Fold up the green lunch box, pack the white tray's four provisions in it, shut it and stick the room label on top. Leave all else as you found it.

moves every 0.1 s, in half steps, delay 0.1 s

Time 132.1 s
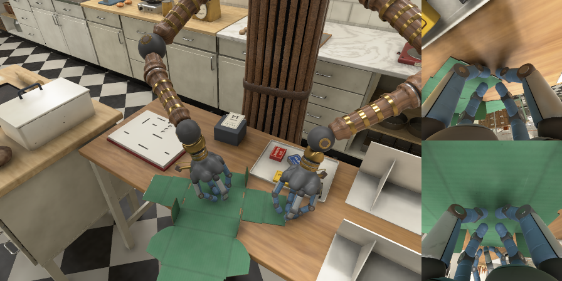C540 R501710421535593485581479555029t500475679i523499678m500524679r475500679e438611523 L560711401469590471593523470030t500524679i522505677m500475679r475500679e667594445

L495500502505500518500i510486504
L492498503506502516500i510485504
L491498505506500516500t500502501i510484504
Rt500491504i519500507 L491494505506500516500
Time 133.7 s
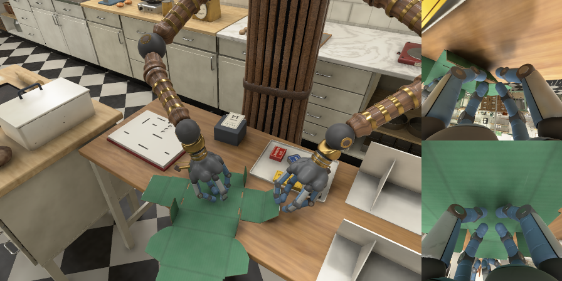C540 R500710421534593485581479555031t500474680i525499679m500524679r475500679e438610523 L555698402450584478585544473030t500525679i522490676m500475679r475500679e676587447

L452482514497498497500i512493505
Rt500497501 L453488516i512498505
Rt500497501i518501507 L456494515497500497500i511502505
L463500514i509505504
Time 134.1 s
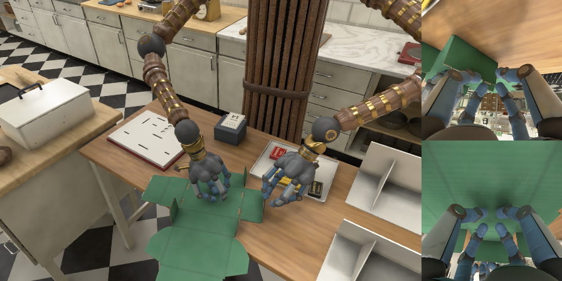C540 R500710421534593485581479555030t500475679i525500679m500524679r475500679e438610523 L545695404451584477586543473030t500525679i527482679m500475679r475500679e671589445

L476502509i507506504
Rt500498501i518500507 Li505507503
Li503508502
Li500507500
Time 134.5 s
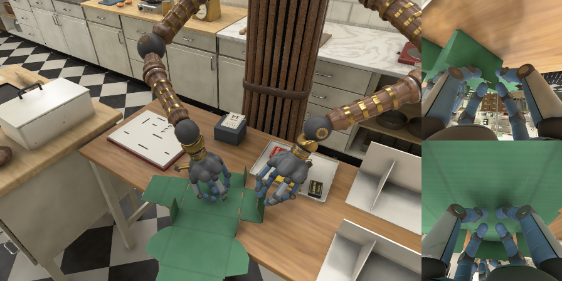C540 R500710421534593485581479555030t500474679i525500679m500524679r475500679e438610523 L542695405452585477587542473030t500525679i532490682m500475679r475500679e667591444

Li498505499
Li497506499
Li496506498
Rt500499500 Li496506498
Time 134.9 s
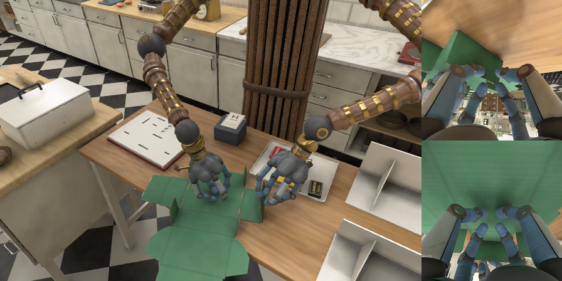C540 R500710421534593485581479555030t500474679i525500679m500524679r475500679e438610523 L542695405452584477587542473030t500525679i530498681m500475679r475500679e667591444

Li496503498
hold
Ri519500507 Li498499499
Rt500500501 Li498498500
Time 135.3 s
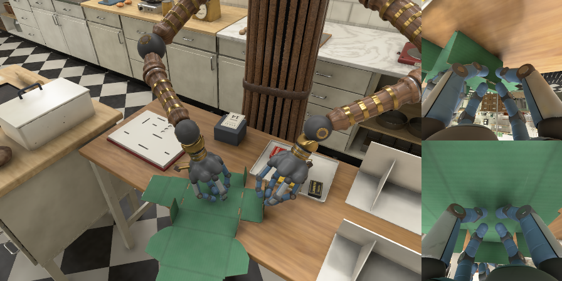C540 R500710421534593485581479555031t500474679i524500679m500524679r475500679e438610523 L542695405452584477587542473030t500525679i525504679m500475679r475500679e667591444

hold
Li499497500
Rt500500499 Li500497500
Rt500499500 Li500496500
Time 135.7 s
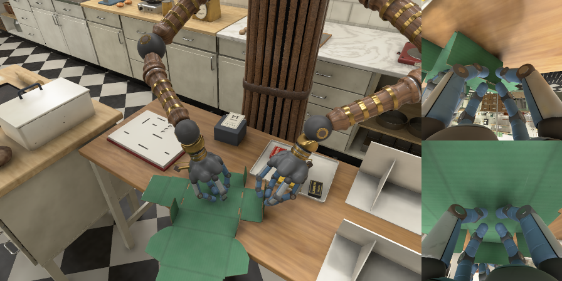C540 R500710421534593485581479555030t500475679i525500679m500524679r475500679e438610523 L542695405452584477587542473030t500525679i524502679m500475679r475500679e667591444

Rt500500499
Rt500500501 Li501497500
Ri520500507
R501506507 L497488503
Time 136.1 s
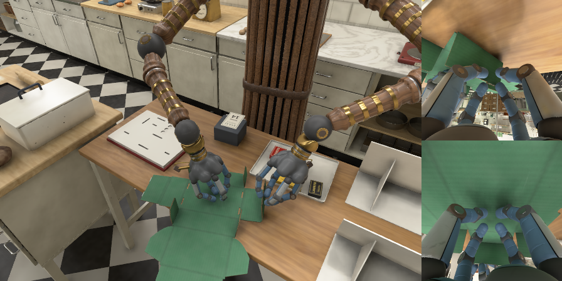C540 R500710421534593485581479555030t500475679i524500678m500524679r475500679e438610523 L542695405452584477587542473030t500525679i524500678m500475679r475500679e668591444

R494488508 L489468506i502498501e492482490
R472468514500506500500 L469460515499506497500e473468477
R439456519500514504500t500500499 L445470526496522494500e441456460
R419450518501518507500i495499498 L425482530495532491500i501500500
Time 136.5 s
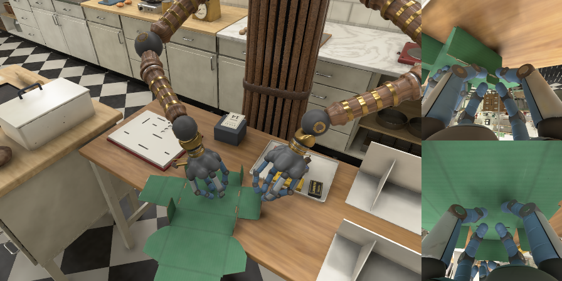C540 R498707422534593485582479553030t500475680i539500684m500524679r475500679e435609525 L539690406452585477586541471030t500525679i525499679m500475679r475500679e666588442

R415450519501520507500i485500495e459466528 L418490531495536491500i500501500
R414456516501522507500i483500494e462464527 L418492531495536491500i500502500
R416466517501522507500e467472529 L422494531496536489500
R418478516499526508500e472484533 L422494533496536489500
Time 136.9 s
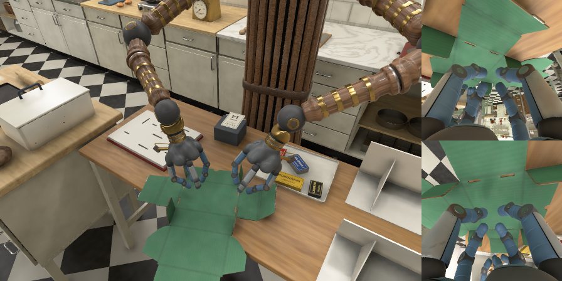C540 R476695425525595480591484538030t500475679i528500680m500524679r475500679e425601533 L519688413453588488577533445030t500525679i525500679m500475679r475500679e647578433

R416488515496530509500e475492537 L420494532495536491500i499500500
R416498515494532508500e478498538 L424496532495536491500
R416502515491532509500 L430498528495536491500
R418502516493532510500 L438508527495532491500
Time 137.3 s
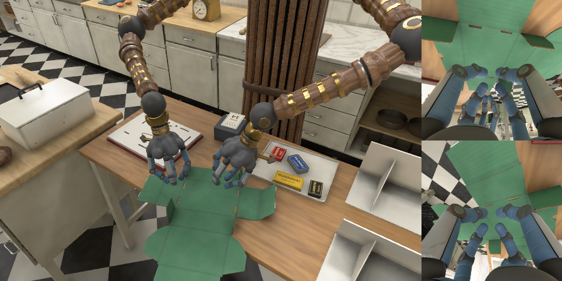C540 R457694428513595472598491516030t500475679i525500679m500524679r475500679e418598543 L502687420458591497560526425030t500525679i525500679m500475679r475500679e625571429

R418502516493534510500 L445522524496526494500
R421504515493534510500 L459544519497518497500e440540512
R426508513493532510500 L475570511498508499500e447554516
R434520510494526508500 L490580507e461564518
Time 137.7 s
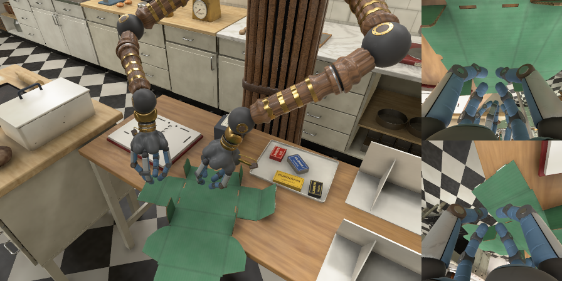C540 R438695431499594466600498491030t500475679i525500679m500524679r475500679e414600552 L491695424462593502547521414030t500525679i524500679m500475679r475500679e609575430

R449540510495516506500 L499572502e479556517
R465548509 L504558500
R481544507499502502500 L504544502
R492528503 L504528502
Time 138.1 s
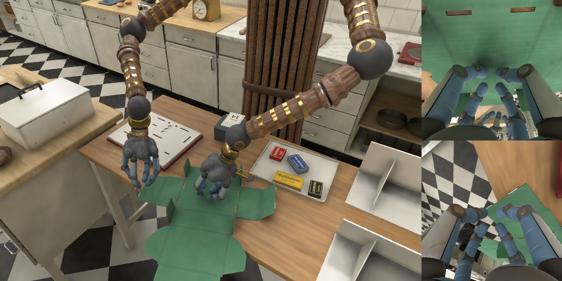C540 R427703432492593463598501481030t500475679i525500679m500524679r475500679e415604556 L490710424462593503547522414030t500524679i524500679m500475679r475500679e604586433

R499514502 L505518504500500500500t500503501i503501501
hold
Lt500505502i505503502
Lt500506503i506504503
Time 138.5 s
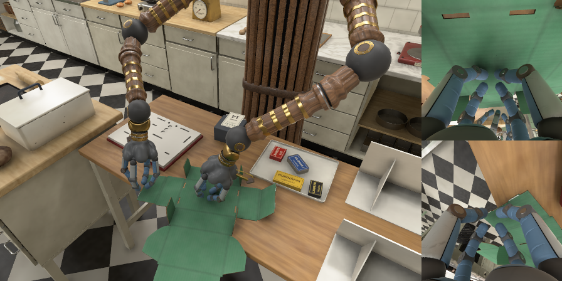C540 R426706433492593463598501481030t500475679i525500679m500524679r475500679e416606556 L490711424462592502547521414026t500521677i521498677m500475679r475500679e603587433

R493498492 Lt500507504
R479498479500498500500e505488469 Lt500508504i507505504
R470502469500496500500 Lt500508504i508505505
R470508465501496503500 Lt500509504i509505505
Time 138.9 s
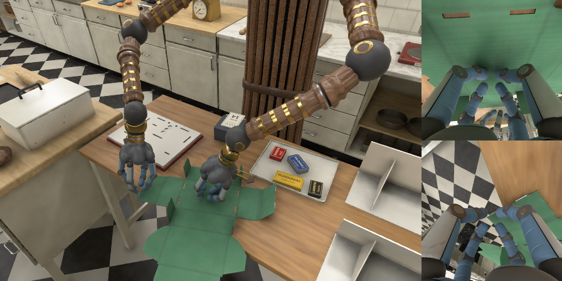C540 R423707429492593463598501481030t500475679i525500679m500524679r475500679e417605554 L490710424462593501547520414027t500522677i521498677m500475679r475500679e603587433

R481518469
R493526477 Lt500509505i510505505
R504522486498500499500 Lt500510505i511505505
R511508494499500497500 Li512505505
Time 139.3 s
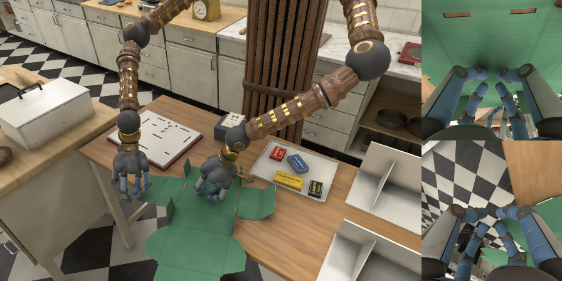C540 R419711423493593464599501483028t500475679i525500679m500523678r475500679e420606546 L490710424462593502547521414028t500522677i521499677m500475679r475500679e603587433

R512502499499500497500 Lt500511505i513505505
R512502499498498495500m501504502 Li513505506
R510502498498498490500m501505502 Lt500511505i514505506
R507502499497498488500m501506503 Lt500512505i515505506
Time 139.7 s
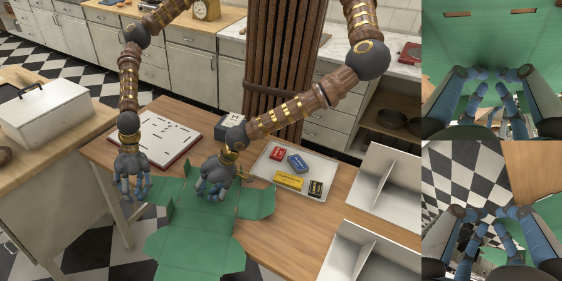C540 R421712423496593463599497484026t500475679i525499679m499521677r475500679e421607546 L490710424462593501547521414028t500523678i521500677m500475679r475500679e603587434

R506502501497498488500i499502500m501507503
R504500500498498486500 Li516505506
R504500500497498483500i499504500m502506503 Lt500512506i517505507
R502500501497498481500i499505500 Lt500512506
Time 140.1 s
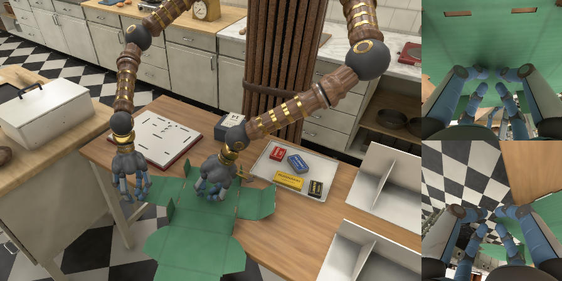C540 R421712422507592461598487486031t500475679i525496679m500526679r475500679e422609547 L489710424462593501547521414029t500523678i521500678m500475679r475500679e603587433

R502498501497498481500i499506499e507508494 Lt500513506i518505507
R503496499497500481500i499507499 Li519505507
R503494499497500481500m499498498
R504494500497500481500i500508500m499497498 Li520504507
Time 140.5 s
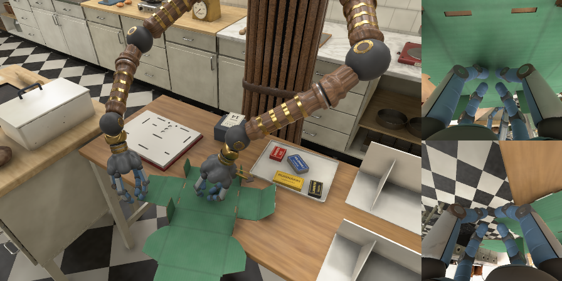C540 R421712422519589460596473487034t500475679i524497678m501528681r475500679e422611547 L489710424462593501547521414029t500524678i522501678m500475679r475500679e603587433

R504492500497500481500m499497498 Lt500514506
R507490499499500482500i500509500 Li521504507
R509490500498500484500i501509501
R510488498499500488500i501510501m500499500 Lt500514505i522503507
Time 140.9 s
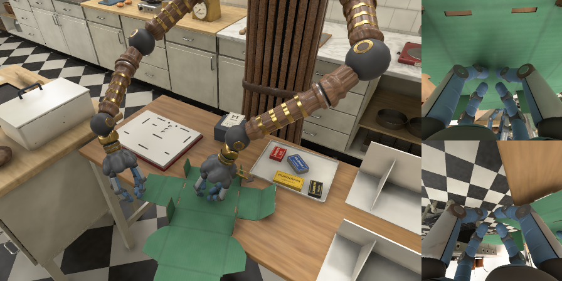C540 R420710423531586459591461487031t500475679i523497678m500526679r475500679e424613547 L489710424462593501547521414029t500524679i522501678m500475679r475500679e603587433

R512486497500500491500
R512482497499502493500i503511502
R515482496499502493500 Li522502507
R515484496500500496500i504511502 Li523502508
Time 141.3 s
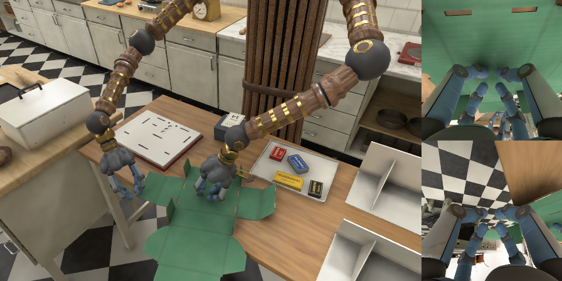C540 R421707423535584458589456487030t500475679i522498678m500525679r475500679e424614547 L489710424462593502547521414030t500524678i523501678m500475679r475500679e603587433

R517484497
R520484496i505510502 Lt500513505i524501508
R524478495i506509502e494490499
R527472494
